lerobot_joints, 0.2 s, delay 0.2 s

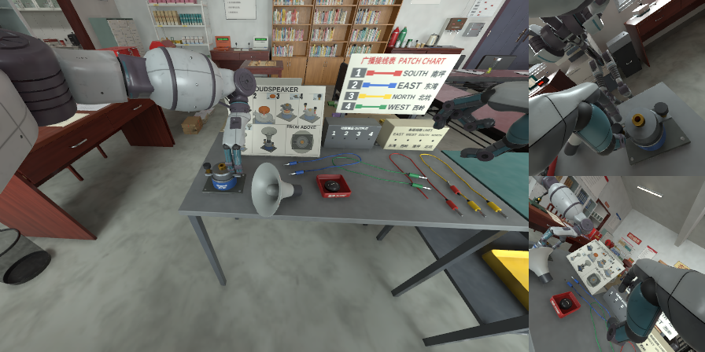R joints 151 91 -102 123 98 -38 -7, 661 -358 1075, 41 19 -89, 69 57 44, 38, tips 22 18 144, 22 98 145, 9 54 93. L joints 138 33 -112 80 133 -101 -128, 726 180 897, 0 1 -100, 99 16 0, 28, tips 22 -34 153, 31 -82 154, 5 -82 154. Torso joints 317. Base. Camera 252 11 1274, 74 11 -66, 14 -99 0
{"right_j1.pos": 150.5, "right_j2.pos": 90.6, "right_j3.pos": -102.0, "right_j4.pos": 123.2, "right_j5.pos": 98.1, "right_j6.pos": -38.4, "right_j7.pos": -7.4, "right_grip.pos": 32, "right_thumb_x.pos": 21.7, "right_thumb_y.pos": 18.0, "right_thumb_z.pos": 143.8, "right_index_x.pos": 22.3, "right_index_y.pos": 98.1, "right_index_z.pos": 145.0, "right_middle_x.pos": 8.7, "right_middle_y.pos": 54.2, "right_middle_z.pos": 92.8, "left_j1.pos": 137.7, "left_j2.pos": 33.2, "left_j3.pos": -112.3, "left_j4.pos": 79.8, "left_j5.pos": 132.6, "left_j6.pos": -101.2, "left_j7.pos": -127.6, "left_grip.pos": 23, "left_thumb_x.pos": 21.8, "left_thumb_y.pos": -33.8, "left_thumb_z.pos": 153.0, "left_index_x.pos": 30.8, "left_index_y.pos": -82.1, "left_index_z.pos": 154.1, "left_middle_x.pos": 5.4, "left_middle_y.pos": -82.3, "left_middle_z.pos": 154.4, "t1.pos": 316.9, "forward.pos": 0.0, "left.pos": 0.0, "turn_left.pos": 0.0}

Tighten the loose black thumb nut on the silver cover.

{"right_j1.pos": 150.8, "right_j2.pos": 90.6, "right_j3.pos": -101.8, "right_j4.pos": 123.1, "right_j5.pos": 98.2, "right_j6.pos": -38.6, "right_j7.pos": -7.4, "right_grip.pos": 32, "right_thumb_x.pos": 21.6, "right_thumb_y.pos": 18.7, "right_thumb_z.pos": 143.8, "right_index_x.pos": 21.8, "right_index_y.pos": 98.4, "right_index_z.pos": 145.0, "right_middle_x.pos": 8.7, "right_middle_y.pos": 54.2, "right_middle_z.pos": 92.9, "left_j1.pos": 139.6, "left_j2.pos": 44.6, "left_j3.pos": -112.7, "left_j4.pos": 88.5, "left_j5.pos": 139.0, "left_j6.pos": -74.8, "left_j7.pos": -89.1, "left_grip.pos": 24, "left_thumb_x.pos": 21.6, "left_thumb_y.pos": -34.0, "left_thumb_z.pos": 152.9, "left_index_x.pos": 29.8, "left_index_y.pos": -82.1, "left_index_z.pos": 154.1, "left_middle_x.pos": 5.4, "left_middle_y.pos": -82.4, "left_middle_z.pos": 154.4, "t1.pos": 315.0, "forward.pos": 0.0, "left.pos": 0.1, "turn_left.pos": 0.0}
